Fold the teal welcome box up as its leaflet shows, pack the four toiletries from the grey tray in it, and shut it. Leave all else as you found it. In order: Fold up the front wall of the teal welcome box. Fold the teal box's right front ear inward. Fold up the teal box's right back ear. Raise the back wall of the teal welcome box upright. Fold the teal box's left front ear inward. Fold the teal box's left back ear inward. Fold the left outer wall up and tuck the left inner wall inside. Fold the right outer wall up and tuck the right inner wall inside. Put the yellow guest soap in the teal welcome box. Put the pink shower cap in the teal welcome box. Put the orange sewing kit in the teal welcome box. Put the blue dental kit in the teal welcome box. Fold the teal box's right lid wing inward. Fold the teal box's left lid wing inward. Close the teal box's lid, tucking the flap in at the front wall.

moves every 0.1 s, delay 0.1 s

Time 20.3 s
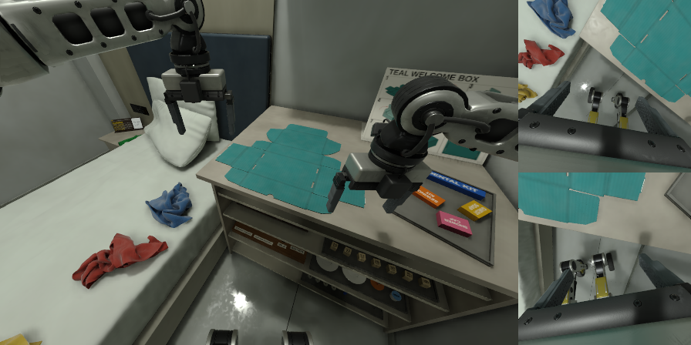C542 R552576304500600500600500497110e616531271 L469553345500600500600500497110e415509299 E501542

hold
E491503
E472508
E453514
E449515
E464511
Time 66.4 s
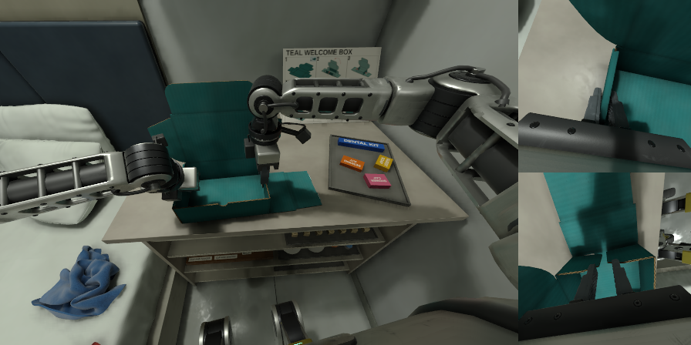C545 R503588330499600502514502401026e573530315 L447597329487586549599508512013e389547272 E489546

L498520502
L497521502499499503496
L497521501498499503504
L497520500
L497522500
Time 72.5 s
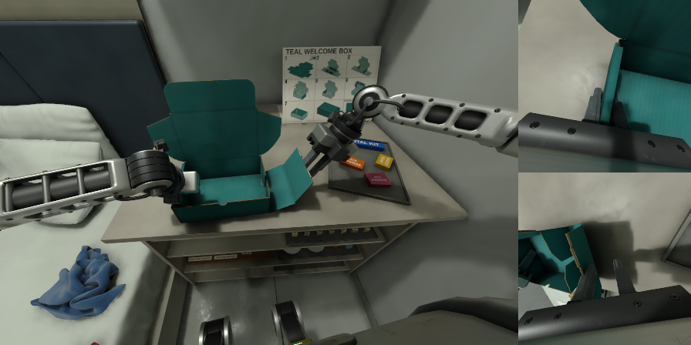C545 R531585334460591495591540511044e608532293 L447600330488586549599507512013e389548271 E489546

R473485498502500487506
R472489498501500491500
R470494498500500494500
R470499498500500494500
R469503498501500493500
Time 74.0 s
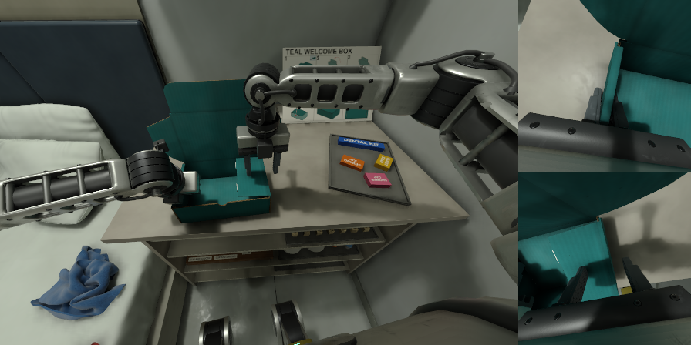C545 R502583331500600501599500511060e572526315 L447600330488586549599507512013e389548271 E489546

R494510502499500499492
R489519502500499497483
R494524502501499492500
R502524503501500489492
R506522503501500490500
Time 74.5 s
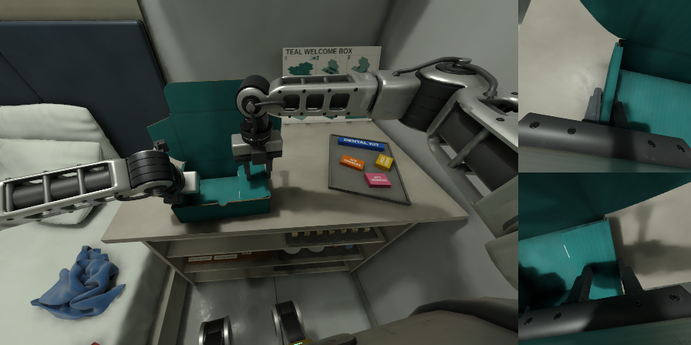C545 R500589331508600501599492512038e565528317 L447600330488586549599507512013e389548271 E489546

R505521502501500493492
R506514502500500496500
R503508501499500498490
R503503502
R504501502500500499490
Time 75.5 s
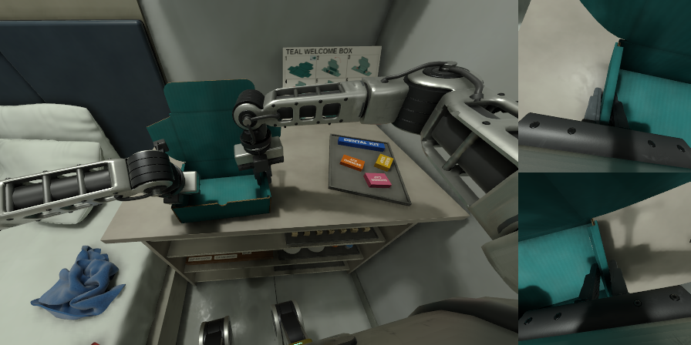C545 R504593331515599502598485512014e566529316 L447600330488586549599507512013e389548271 E489546

R500500501500500497493
R500500501500500498493
R500500501500500497494
R500501501500500497500
R500502502501500497510
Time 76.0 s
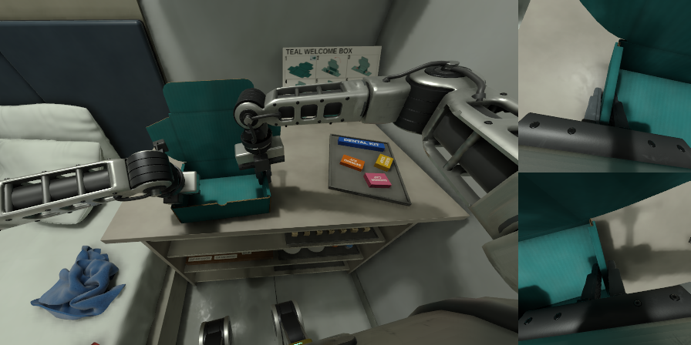C545 R504593331514599502598485512013e566529316 L447600330488587549599507512013e389548271 E489546

R500504505509499499504e500495500
R499507510518498502500e505492499
R501509513522497504500e511495498
R501511515523497505500e511502498
R501513515523498505497
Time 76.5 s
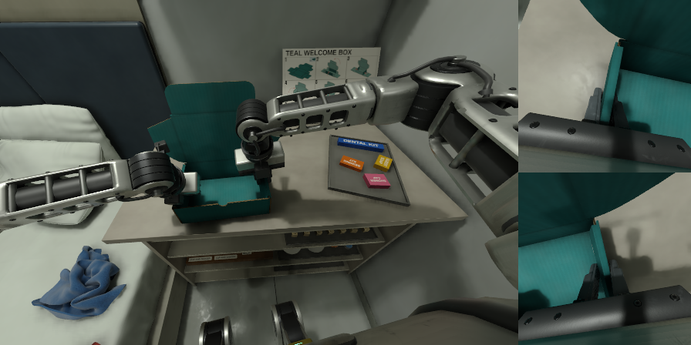C545 R504594334509596528598487512019e569527316 L447601330488587548599507512013e389548272 E489546

R501514514522498505491
R502516511514499502500
R501518507505500500500
R502518505
R503520504499501498496
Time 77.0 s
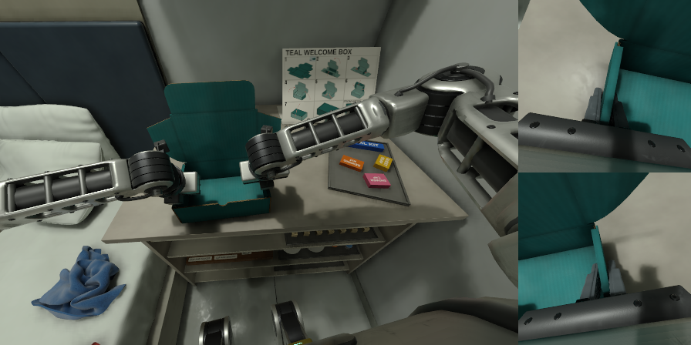C545 R503597338501586551599492513014e572530316 L447601330488587548599507512013e389548271 E489546

R503520503499501497504
R503521503
R504522502
R504521502
hold
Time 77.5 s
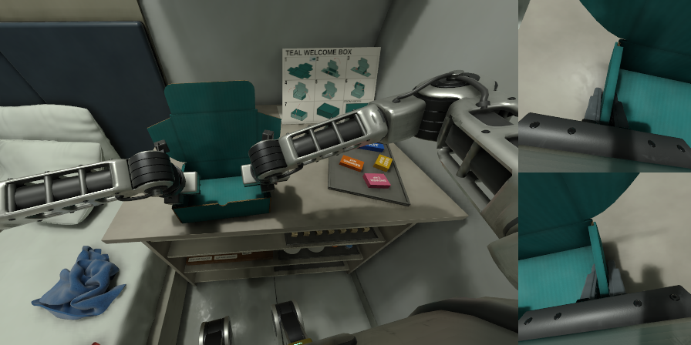C545 R503600338499586552599493513013e572531316 L447601330488587548599507512013e389548272 E489546

hold
R504519502
hold
hold
hold
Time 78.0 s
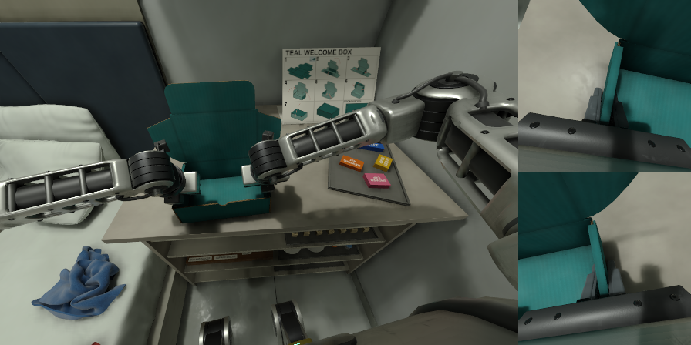C545 R503601338499586551599493513012e572532316 L447601330488587548599507512013e389548272 E489546

hold
R503507502500501496520 L498509503500499504519
R502496501499501496500 L499496503499500504500
R500483497495502496500 L501484500496499503500
R498472492491502498500 L503472493491498501500
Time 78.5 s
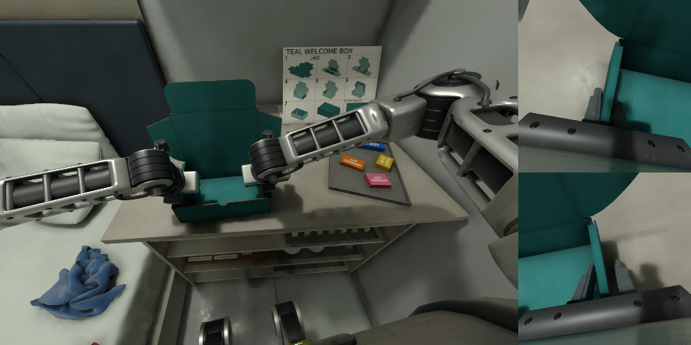C546 R504598337502587549599491513032e572529314 L447599329488588547599508511012e390546271 E489546

R499464486486501499500 L504464487486498499500
R503461485484502500503 L505460485484497496516
R520468492486506500500 L500466486484490492500
R539480502489510501503 L494476488486481489509
R553491511493513501500 L489487492489476488500
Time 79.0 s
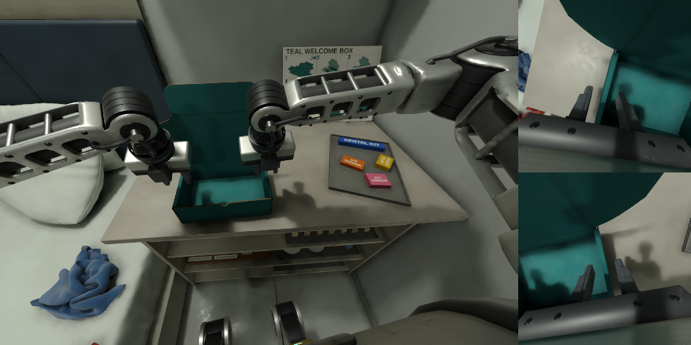C546 R509581332505596526599493507038e581521311 L448581323493597521598503521049e390538274 E489546

R558498515496514501504 L486494495491474487509
R559501517498514501500 L485497495492473487500
R559502517498514501503e540504473 L485498495492473487509
R560501517498514501500e535502472 L486497496492473487500
R559500517498513501504 L486497496492473487509
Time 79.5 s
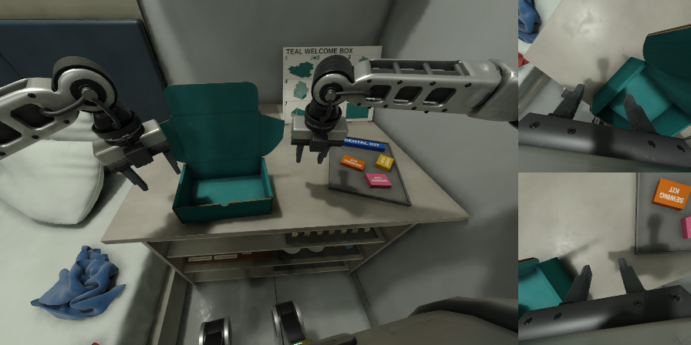C546 R541580339507598518598496482045e603523297 L440577320511599505575489566067e384539267 E489546

R559501517498513501500 L486497495492474488500
R559501516498514501503 L485497495492474488509
R559501516499514502500 L486497495492473487500
R559500517499514502504 L486497495492473487509
R559500517499514501500 L486497495492474487500
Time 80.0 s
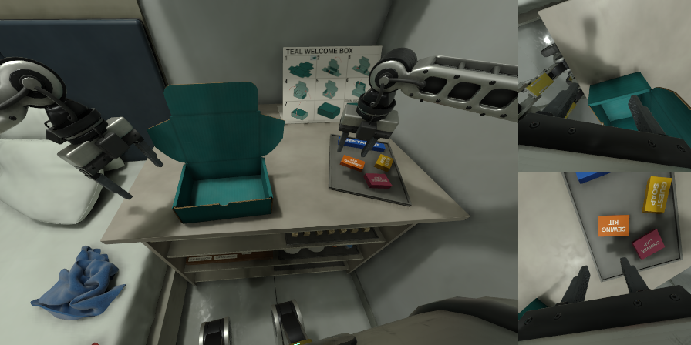C546 R573579348507599513591499458056e615526284 L433575317533594501530489595094e378541256 E489546

R559501517499513501503 L486497496492475488506
R559503516498513502500e504500493 L487497496493478489500
R555507515498513502500e501500498 L490498497494482491500
R538518511500509501500e499501502 L494499498497489495500
R520527507500505500500e499505502
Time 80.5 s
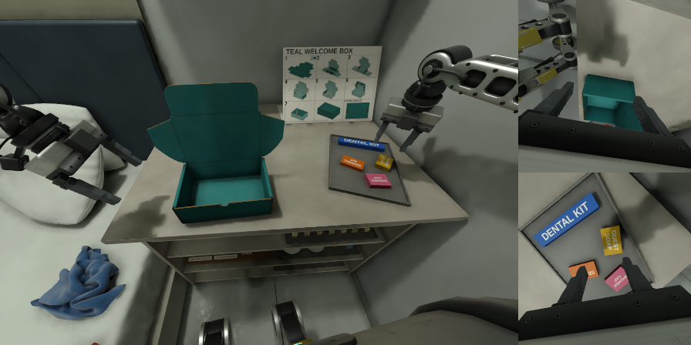C546 R604582356506599508578500437059e616527281 L426573315550587506489500599100e373541246 E489546

R507520503
hold
hold
hold
hold
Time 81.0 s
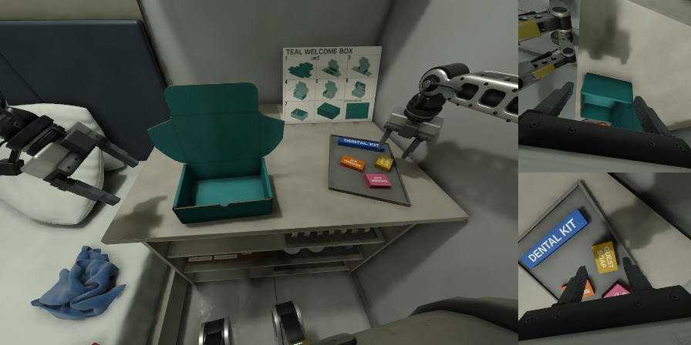C546 R607588357507599508576500435059e616528282 L426573315550587506488500599100e373541246 E489546

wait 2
R500500499
L501500499
hold
L500500500
hold
R500509500
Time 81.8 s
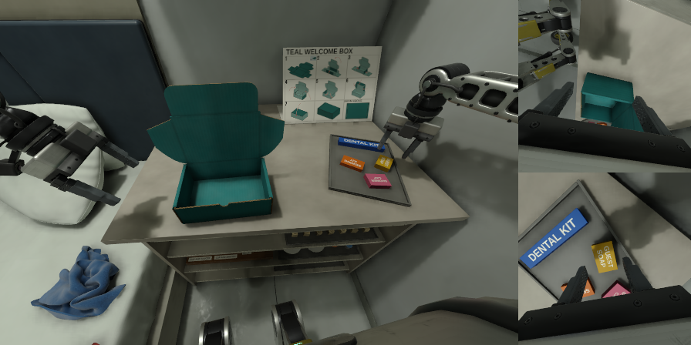C546 R606588356507599508576500435059e616528282 L426573315550587506488500599100e373541246 E489546

R500524499
R500532499500499500497 L500500500
R500530499
R499521500500500500497
R499510500
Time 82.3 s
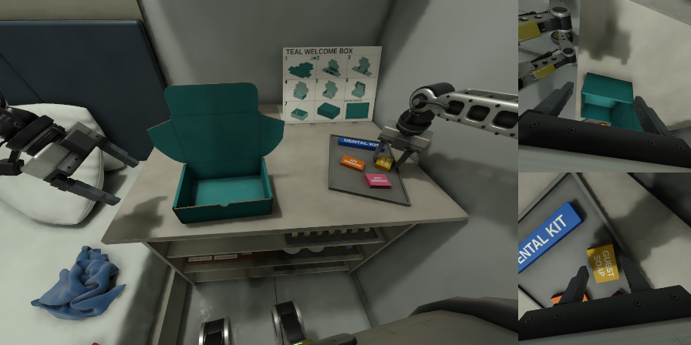C546 R607601356507599508577500436054e615532283 L426573315550587506488500599100e373541246 E489546

hold
hold
R500499500501500500497
hold
R500500500500500500497
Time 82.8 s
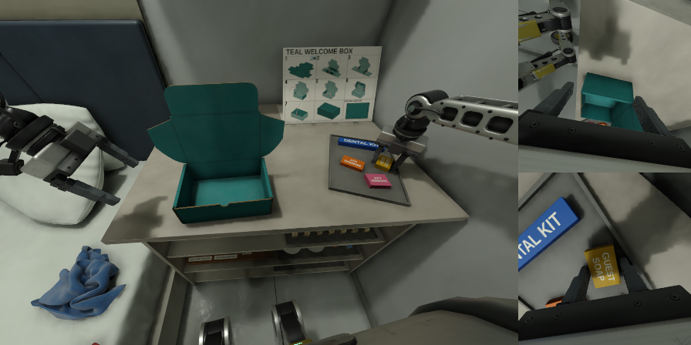C546 R606602356507599508577500436051e616532282 L426573315550587506488500599100e373541246 E489546

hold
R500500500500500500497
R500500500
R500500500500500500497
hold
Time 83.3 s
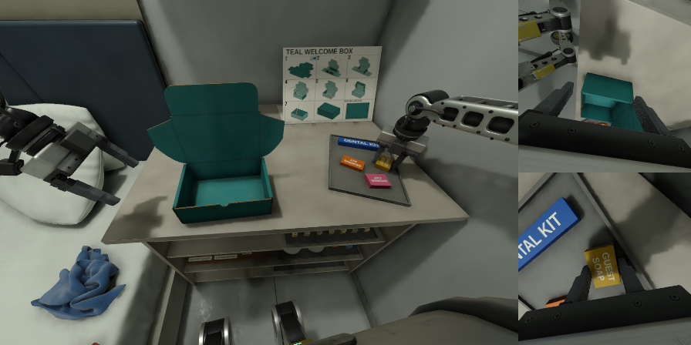C546 R606602356507599508577500436042e616532282 L426573315550587506488500599100e373541246 E489546

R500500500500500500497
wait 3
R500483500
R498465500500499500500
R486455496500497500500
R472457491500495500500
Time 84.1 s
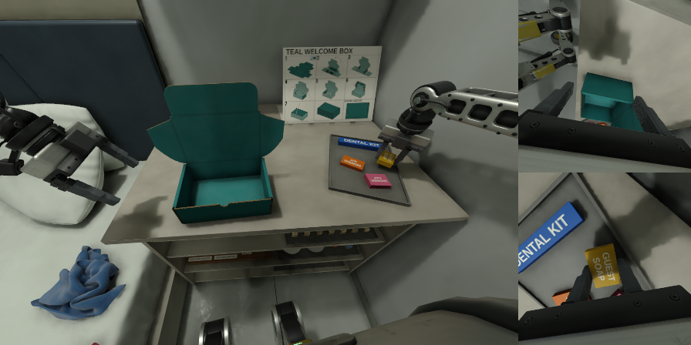C546 R605592356506599508577500437042e616529281 L426573315550587506488500599100e373541246 E489546

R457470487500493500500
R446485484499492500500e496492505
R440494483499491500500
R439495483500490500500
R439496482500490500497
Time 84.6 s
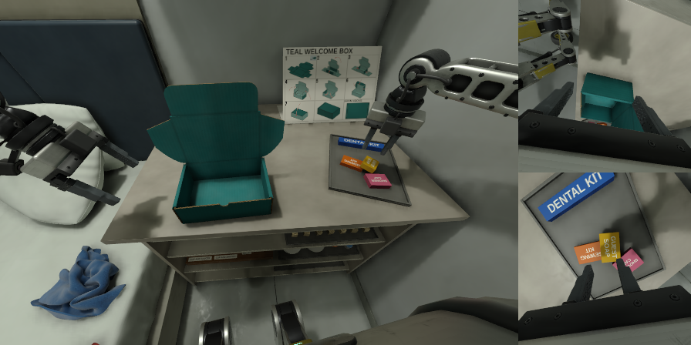C546 R579580349506599509586500448039e614526284 L426573315550587506488500599100e373541246 E489546

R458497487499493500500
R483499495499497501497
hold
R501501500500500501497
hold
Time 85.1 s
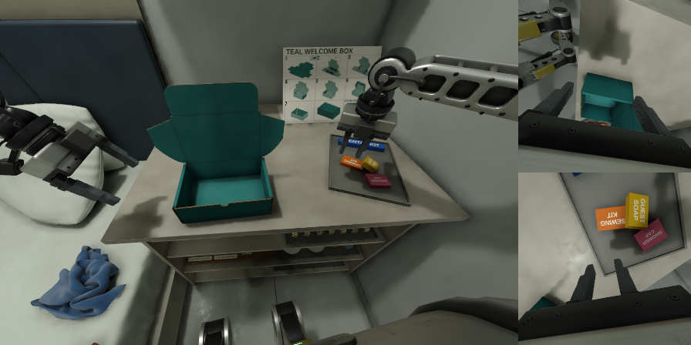C546 R565580344505599509590500456030e612525287 L426573315550587506488500599100e373541246 E489546

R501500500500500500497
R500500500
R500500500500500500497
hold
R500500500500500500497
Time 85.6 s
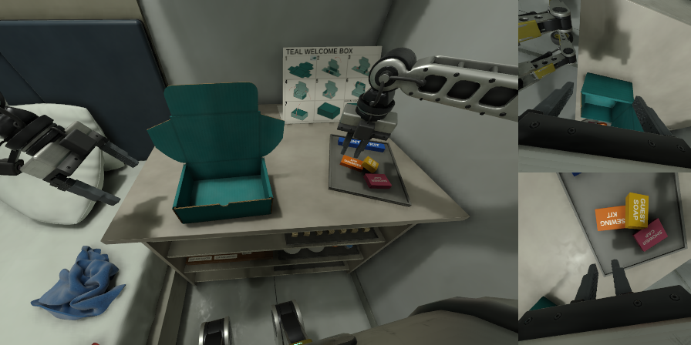C546 R565580344504599509590500456024e612525287 L426573315550587506488500599100e373541246 E489546

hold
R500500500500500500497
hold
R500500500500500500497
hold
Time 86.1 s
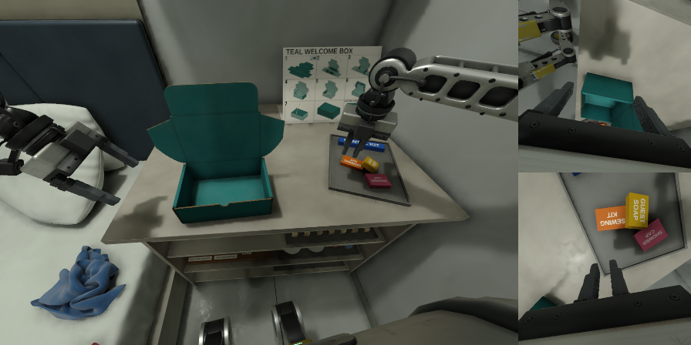C546 R565580344504599509590500456015e612525287 L426573315550587506488500599100e373541246 E489546

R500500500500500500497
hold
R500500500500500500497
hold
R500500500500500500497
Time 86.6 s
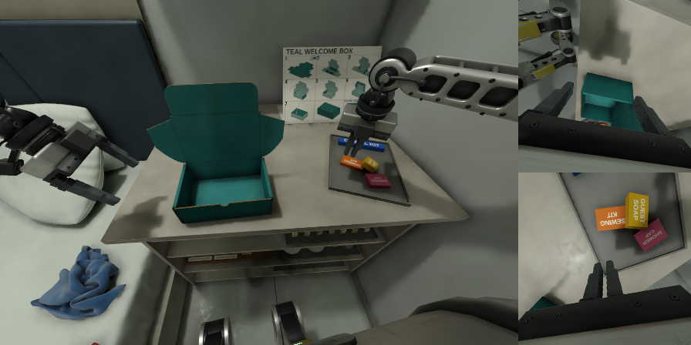C546 R565580344504599509590500456008e612525287 L426573315550587506488500599100e373541246 E489546

hold
R500500500500500500511
R508502502500502502500
R520505506500505506528
R532507509500509509500
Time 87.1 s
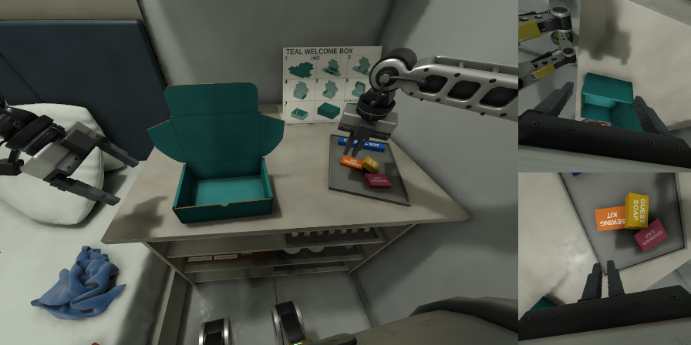C546 R567580345502600509589502454025e614526285 L426573315550587506488500599100e373541246 E489546

R539509510500511511517
R542510511500511512500
R542511511501511512511
R538509510501510511500
R532507508500509509500
